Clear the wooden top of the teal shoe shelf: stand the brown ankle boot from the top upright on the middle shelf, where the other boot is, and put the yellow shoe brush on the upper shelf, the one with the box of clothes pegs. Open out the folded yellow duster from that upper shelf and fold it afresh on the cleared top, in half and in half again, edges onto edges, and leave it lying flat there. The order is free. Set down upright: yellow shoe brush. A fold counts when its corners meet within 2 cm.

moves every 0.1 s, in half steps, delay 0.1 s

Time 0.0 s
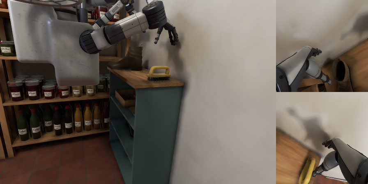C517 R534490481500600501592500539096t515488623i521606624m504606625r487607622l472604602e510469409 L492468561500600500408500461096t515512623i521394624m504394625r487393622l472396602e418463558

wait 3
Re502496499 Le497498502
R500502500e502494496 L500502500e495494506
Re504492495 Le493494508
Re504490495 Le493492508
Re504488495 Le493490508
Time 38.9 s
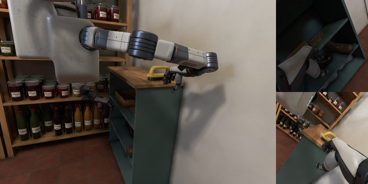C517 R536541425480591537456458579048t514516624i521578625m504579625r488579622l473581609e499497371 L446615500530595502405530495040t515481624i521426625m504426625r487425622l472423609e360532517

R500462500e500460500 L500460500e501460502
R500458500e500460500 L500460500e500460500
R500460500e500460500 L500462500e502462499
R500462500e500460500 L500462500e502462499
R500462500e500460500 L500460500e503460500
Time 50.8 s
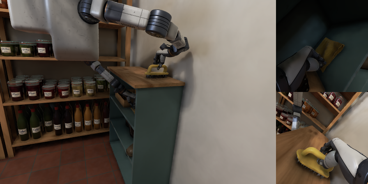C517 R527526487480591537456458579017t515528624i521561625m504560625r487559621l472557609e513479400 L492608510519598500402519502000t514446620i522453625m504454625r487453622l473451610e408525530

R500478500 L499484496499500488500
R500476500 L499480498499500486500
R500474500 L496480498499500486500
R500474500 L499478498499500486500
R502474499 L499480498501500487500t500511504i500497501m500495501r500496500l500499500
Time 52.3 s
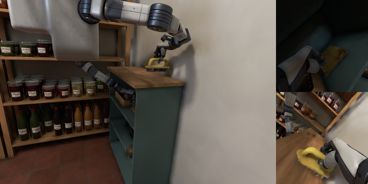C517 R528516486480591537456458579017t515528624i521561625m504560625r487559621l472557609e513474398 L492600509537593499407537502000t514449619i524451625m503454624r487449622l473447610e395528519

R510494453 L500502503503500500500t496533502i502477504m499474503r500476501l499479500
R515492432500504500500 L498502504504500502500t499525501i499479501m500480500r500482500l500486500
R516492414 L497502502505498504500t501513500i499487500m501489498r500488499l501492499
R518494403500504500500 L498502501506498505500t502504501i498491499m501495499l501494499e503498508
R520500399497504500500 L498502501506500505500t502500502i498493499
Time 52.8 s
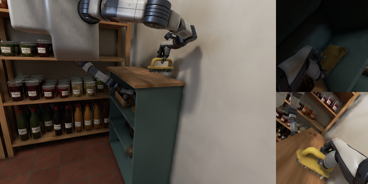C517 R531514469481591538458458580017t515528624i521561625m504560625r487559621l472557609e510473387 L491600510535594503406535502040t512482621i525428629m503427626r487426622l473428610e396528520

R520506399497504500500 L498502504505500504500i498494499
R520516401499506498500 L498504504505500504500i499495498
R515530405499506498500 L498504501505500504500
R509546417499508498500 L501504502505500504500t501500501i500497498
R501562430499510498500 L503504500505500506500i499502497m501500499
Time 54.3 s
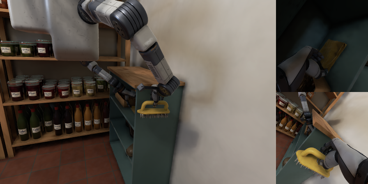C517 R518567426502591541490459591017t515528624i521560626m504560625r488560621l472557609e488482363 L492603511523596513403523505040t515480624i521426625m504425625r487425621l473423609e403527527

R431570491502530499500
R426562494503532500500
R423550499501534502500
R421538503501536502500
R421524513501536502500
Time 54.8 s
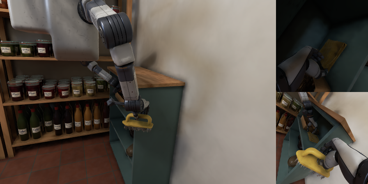C517 R499584424514591540518458589017t515528624i521560626m504560625r488560621l472557609e480490360 L492603511523596513403523505040t515480624i521426625m504425625r487425621l473423609e403527527

R425508520501536502500
R424492528502536503500
R429480532502534503500e461516494
R434472536500532503500
R449470532500526503500
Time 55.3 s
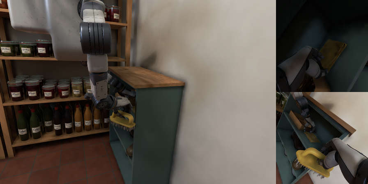C517 R479583431524590536548457577017t515528624i521560626m504560625r488560621l472557609e467496358 L492603511523596513403523505040t515480624i521426625m504425625r487425621l473423609e403527527

R463476524500518503500
R477484516501512502500
R489490508
hold
Rt501508498m500499500
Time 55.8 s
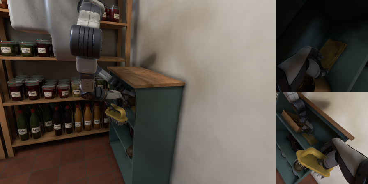C517 R472579436527590533558457569017t515528624i521560626m504560625r488560621l472557609e461498357 L492603511523596513403523505040t515480624i521426625m504425625r487425621l473423609e403527527

hold
hold
L501504502501502502500
L503506500504504505500
L506508501505506506500
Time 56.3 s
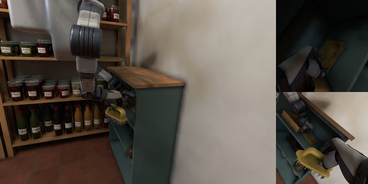C517 R472579436527590533558457570017t515528624i521560626m504560626r488560621l472557609e461498357 L492604511522597514403522506040t515480624i521426625m504425625r487425621l473423609e403527527

L507510500506508508500
L506512501505506506500
L501512502
L502512499
L501510502
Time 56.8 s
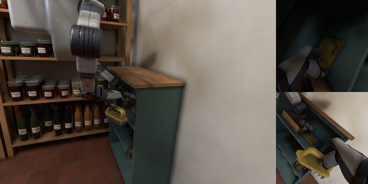C517 R472579436527590533558457570017t515528624i521560626m504560626r488560621l472557609e461498357 L493607511518597516402517511040t515480624i521426625m504425625r487425621l473423609e408526529

L502508499
L500508500
hold
Lt501496500i500505500m500505500r500505500l500505500
hold
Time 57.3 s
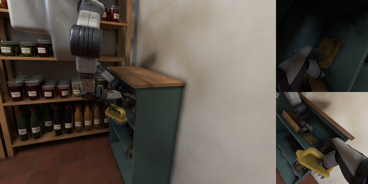C517 R472579436527590533558457570017t515528624i521560626m504560626r488560621l472557609e461498357 L493608511518597516402516511040t514481624i521426625m504425625r487425621l473423609e409527528

hold
Li500505500m500505500r500505500l499505500
Lt501496500m500505500l499505500
Lt501501500i500505500m500505500r500505500l500505500
Li500505500m500505500r500505500l500505500
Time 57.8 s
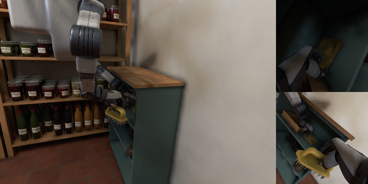C517 R472579436527590533558457570017t515528624i521560626m504560626r488560621l472557609e461498357 L493608511517597516402516511031t514480624i521434625m504434625r487433621l472432609e409527528

Li500505500m500505500r500505500l500505500
Li500505500m500505500r500505500l500505500
Lt501500501i500505500m500505500r500505500l500505500
Li500505500m500505500r500505500l500505500
Li500505500m500505500r500505500l500505500
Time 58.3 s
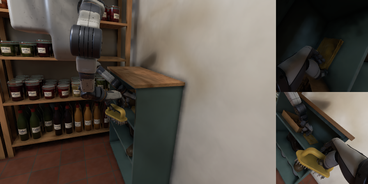C517 R472579436527590533558457570017t515528624i521560626m504560626r488560621l472557609e461498357 L493608511518597516402516511025t514481624i521441625m504441625r487441621l472439609e409527528

Li500505500m500505500r500505500l500505500
Rt501507499i500495498r499500500 Li500505500m500505500r500505500l500505500
Li500506500m500505500r500505500l500505500
Li500506499m500505500r500505500l500505500
Li500506499m500505500r500505500l500505500
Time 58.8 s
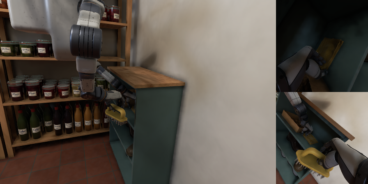C517 R472579436527590533558457570017t515528624i521560626m504560626r487560622l472557609e461498357 L493608511518597516402516511017t514481624i521449626m504449625r487448622l472447609e409527528

Lt502487499i499505498m500502499r500504500
Lt504469492i498513494m501506496
Lt506453481i497520489m501510493
Lt506458479i498518489m501512494
Lt507464481
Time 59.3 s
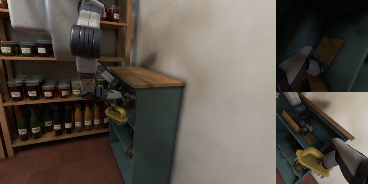C517 R472579436527590533558457570017t515528624i521560626m504560626r487560622l472557609e461498357 L493608511518597516402516511000t513463621i520459622m505456622r487453622l472451609e409527527

L500502500t508466482
Lt508466481m501510495
Lt508465481
Lt508465480
L500502500
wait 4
L500502500
hold
hold
hold
L500500500500502500500
L500496500499502496500
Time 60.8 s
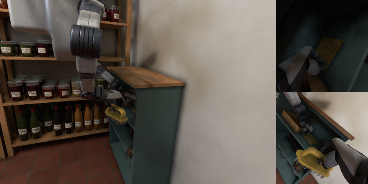C517 R472579436527590533558457570017t515528624i521560626m504560626r487560622l472557609e461498357 L493608511518597516402517511000t512460621i520457623m504455624r487453622l472451609e409527527

L499488498499502491500i497520488
L498482497499502488500t507472486i498517491m501509495
L497480500499502488500t506479491i498513493m501507496
L498480497498502487500t505485494i499509495m501505497
L499480498499502486500t505480492i498512494m501506497
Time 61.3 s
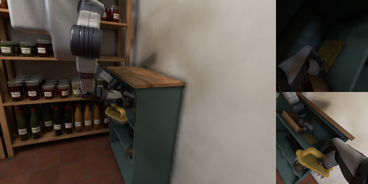C517 R472579436527590533558457570017t515528624i521560626m504560626r487560622l472557609e461498357 L493605511526595515404524513000t513460622i521456623m504455625r487453622l472451609e404527526

L498482497499502488500t506475488i498515492m501507496
L497486500499502491500t506471485i500515492m500505495r500496500l500496500
L497492500500502493500t507468482i498516490m500506494
L500496500500500497500t508466480i498518489m501507494
Lt507474486i498515492m502506496
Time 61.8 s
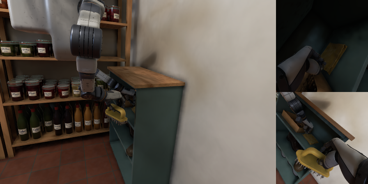C517 R472579436527590533558457570017t515528624i521560626m504560626r487560622l472557609e461498357 L493600510536592513407534514000t512458621i521454624m503453624r487450622l473448609e398528521

Lt505483491i499511495m502504498
Lt504491495i500506497m501502499
L500500500t502499499i501502499m500501500
Lt502507501i502498501m500498501e505496511
Lt501508501i501497501e509492523
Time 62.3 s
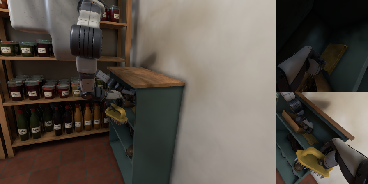C517 R472579436527590533558457570017t515528624i521560626m504560626r487560622l472557609e461498357 L493600511536592513407534514000t513457621i522453624m503452624r487449622l473447609e398528522

Le512492526
L500500500499500498500t501504501i500499500m500499500r500499500e511494522
L501500494498500497500t501505502i500493502m500493501r500493501l499494501e504498509
L500498490497500492500t501510502i501482502m500486500r500489500l499487501e496502491
L500496480496500488500t500512502i500480501m500481501r501485500l499485500e486508471
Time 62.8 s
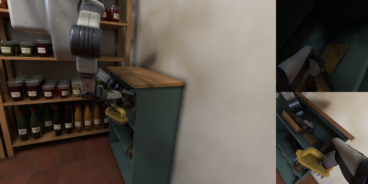C517 R472579436527590533558457570017t515528624i521560626m504560626r487560622l472557609e461498357 L493600510537592513407535514002t514466622i522449626m504449625r487447622l472446610e401526527

Rm500498499r500499500 L497498475495500486500i499482500m500485500l501486499e484510465
L496500474494500485500i498492499m500491500r500490500l500490499e495504484
L497498472493500483500t501501500r500494500l501494499
L499496471491500481500t501500500i499501499
Rt500507498r500498499 L499498471491500481500r500498500
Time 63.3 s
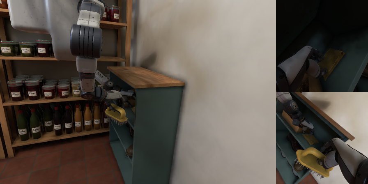C517 R472579436527590533558457570017t515528625i521560626m504559625r487560622l472557609e461498357 L493599504549587509413548511034t514478624i521428626m504429626r488430622l472427609e399528522

L498502474493500483500
L500504473493500483500
L501508474493498483500
L501510477493498483500
L501512477494498485500
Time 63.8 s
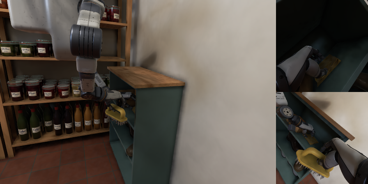C517 R472579436527590533558457570017t515528624i521560626m504559625r487559621l472557609e461498357 L493600496562578503422562507034t515478624i521429626m504429626r488428622l473426609e405529521

L502514476492498486500
L501512477492498486500
L500510480495500486500
L501508484496500491500
L501504492498500494500
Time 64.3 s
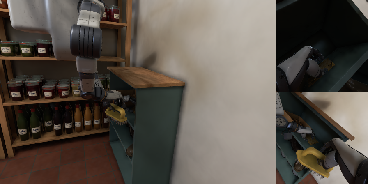C517 R472579436527590533558457570017t515528624i521560626m504559625r487559621l472557609e461498357 L494603490573568499432573502034t515478624i521429626m504429626r488428622l473426609e413532511

L499502496
hold
hold
L502502499
L503504498
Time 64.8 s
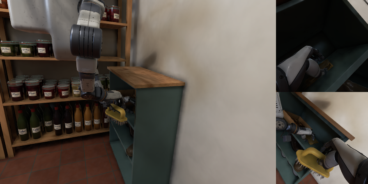C517 R472579436527590533558457570017t515528624i521560626m504559625r487559621l472557609e461498357 L494603488575566499434575501034t515478624i521429626m504429626r488428622l473426609e416532509

L506506495
L509506496
L512504499
L513502501
L514502502
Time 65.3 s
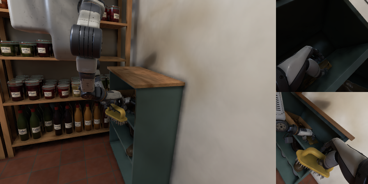C517 R472579436527590533558457570017t515528624i521560626m504559625r487559621l472557609e461498357 L496604488575566499434575501034t515478624i521429626m504429626r488428622l473426609e419532506

L515500504
L515500507
L512498506
L512496506
L512496506
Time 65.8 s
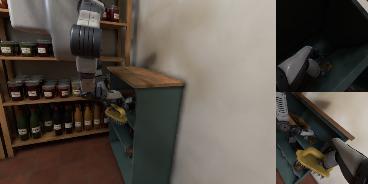C517 R472579436527590533558457570017t515528624i521560626m504559625r487559621l472557609e461498357 L500604489575567499433575501034t515478624i521429626m504429626r488428622l473426609e423532504

L509496506
L505496504
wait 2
L500500500
hold
Lt500502500i500498500m500498500r500498500l500498500
